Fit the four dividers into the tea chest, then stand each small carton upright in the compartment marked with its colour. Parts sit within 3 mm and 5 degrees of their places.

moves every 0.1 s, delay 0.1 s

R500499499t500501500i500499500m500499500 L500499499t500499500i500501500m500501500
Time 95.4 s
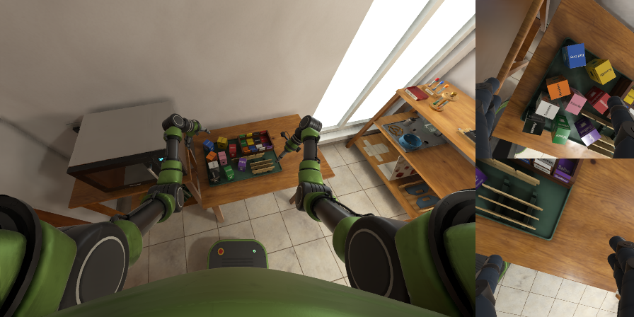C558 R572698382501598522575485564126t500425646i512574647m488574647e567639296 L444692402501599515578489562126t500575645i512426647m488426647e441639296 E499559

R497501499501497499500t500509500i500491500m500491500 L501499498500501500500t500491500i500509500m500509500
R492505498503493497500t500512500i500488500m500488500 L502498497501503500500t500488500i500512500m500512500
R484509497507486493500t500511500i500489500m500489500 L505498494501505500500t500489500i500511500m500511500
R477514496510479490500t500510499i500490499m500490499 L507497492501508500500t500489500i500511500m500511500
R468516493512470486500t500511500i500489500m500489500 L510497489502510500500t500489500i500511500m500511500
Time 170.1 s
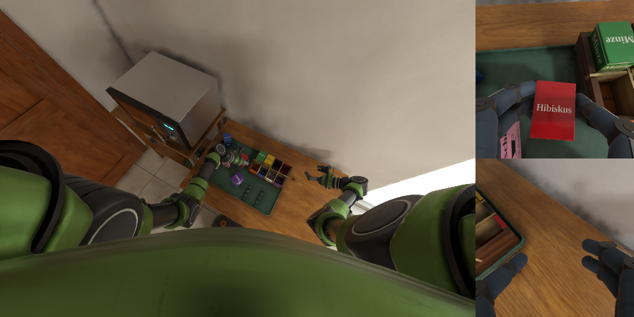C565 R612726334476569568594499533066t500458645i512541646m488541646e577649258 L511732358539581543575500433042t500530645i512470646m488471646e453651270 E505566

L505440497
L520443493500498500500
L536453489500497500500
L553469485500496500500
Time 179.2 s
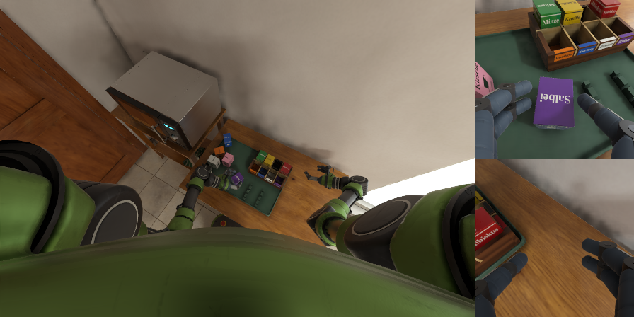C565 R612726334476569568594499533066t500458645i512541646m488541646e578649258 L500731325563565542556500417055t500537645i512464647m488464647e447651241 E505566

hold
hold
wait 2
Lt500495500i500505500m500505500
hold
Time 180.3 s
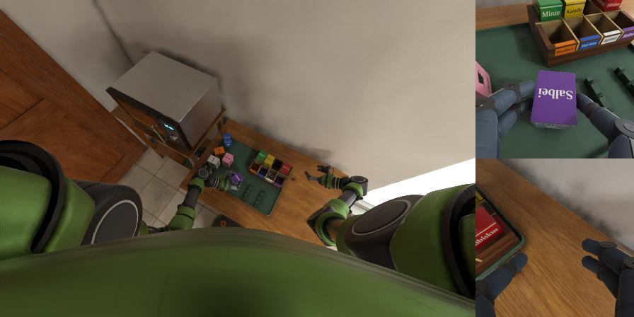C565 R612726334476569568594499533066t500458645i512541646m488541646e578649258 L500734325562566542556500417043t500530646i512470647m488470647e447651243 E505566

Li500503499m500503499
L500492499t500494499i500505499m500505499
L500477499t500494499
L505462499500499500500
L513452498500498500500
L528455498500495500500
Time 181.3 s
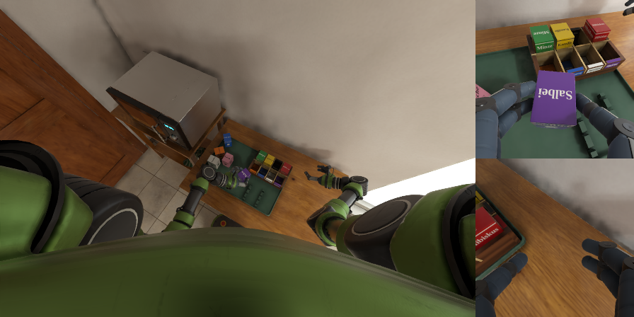C565 R612726334476569568594499533066t500458645i512541646m488541646e578649259 L512717325558566547563501422042t500529645i512471646m488471646e442650237 E505566

L569498497500486499500
L569499497501487499500
L569500497501487499500
L570499497501487500500
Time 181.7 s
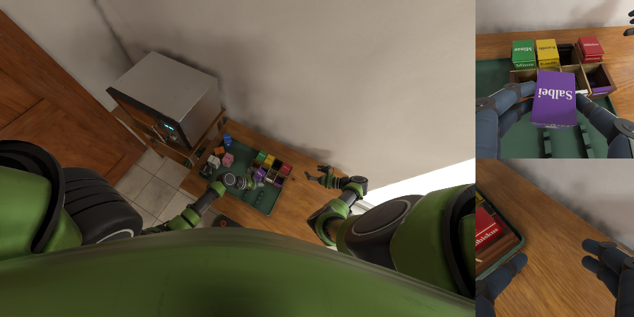C565 R612726334476569568594499533066t500458645i512541646m488541646e578649258 L533716325551566555573501432042t500529645i512471646m488471646e439651244 E505566

L570499497500486500500
L564500497500488499500
L553504497500490499500
L536506497500493499500
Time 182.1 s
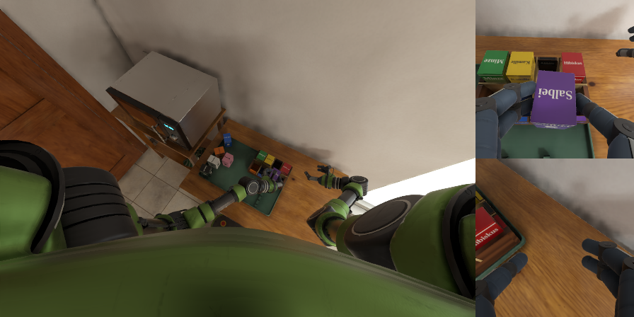C565 R611726334476569568594499533066t500458645i512541646m488541646e578649258 L555716325542566563583501444042t500529645i512471646m488471646e448652255 E505566

L520504498
hold
hold
hold
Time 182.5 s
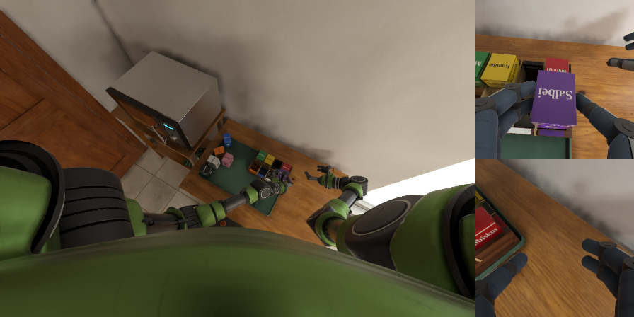C565 R611726334476569568594500533066t500458645i512541646m488541646e577649258 L564718325538565565586501449042t500529645i512471646m488471646e455652259 E505566

hold
hold
L499501499
L500502499500501499500
L499504499
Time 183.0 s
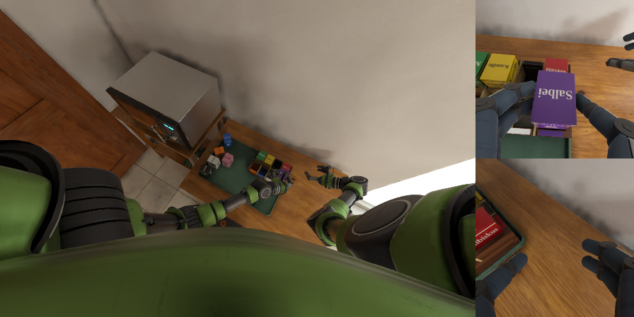C565 R611726334476569568594499533066t500458645i512541646m488541646e577649258 L564718325538566565586501449042t500529645i512471646m488471646e456652259 E505566

L499505499
L499507499
L499507499
L499508499
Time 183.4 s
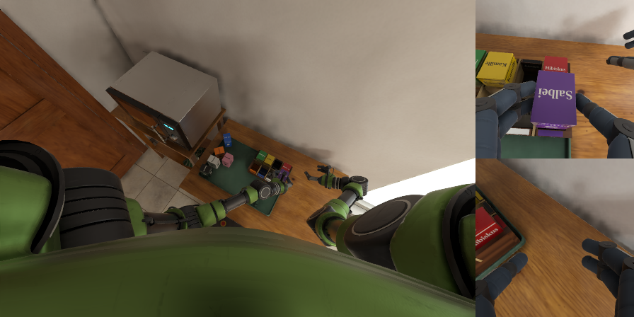C565 R611726334476569568594499533066t500458645i512541646m488541646e577649258 L564720324539565565586500448042t500529645i512471646m488471646e456652259 E505566

L499507499
L499507499
L499507499
L499507499
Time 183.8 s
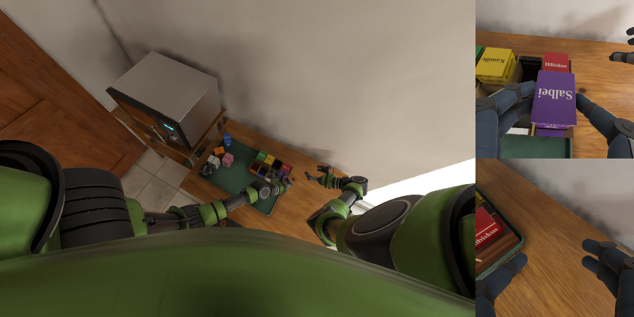C565 R611726334476569568594499533066t500458645i512541646m488541646e577649258 L564722324539565565586500448042t500529645i512471646m488471646e457652260 E505566

L499507499
L499507499
L499507499
L499507499
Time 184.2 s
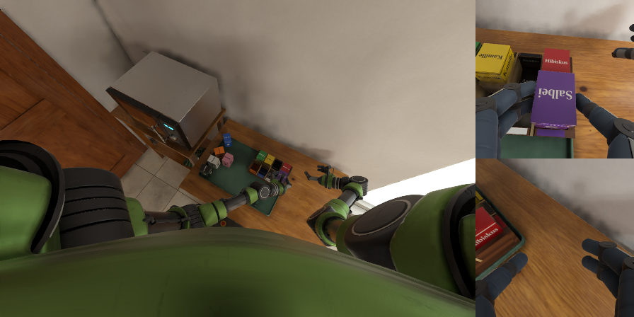C565 R611726334476569568594499533066t500458645i512541646m488541646e577649258 L564725324539565565586500448042t500529645i512471646m488471646e458651260 E505566

L499507499
L499507499
L499507499
L499507500
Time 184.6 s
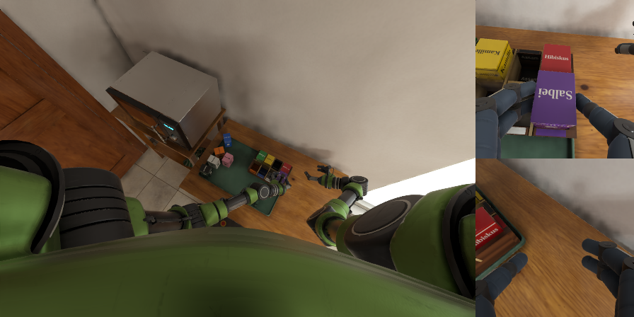C565 R611726334476569568594499533066t500458645i512541646m488541646e577649258 L564727324539565565586500448042t500529645i512471646m488471646e459651261 E505566

L499507499
L499507499
L499507499
L499506499
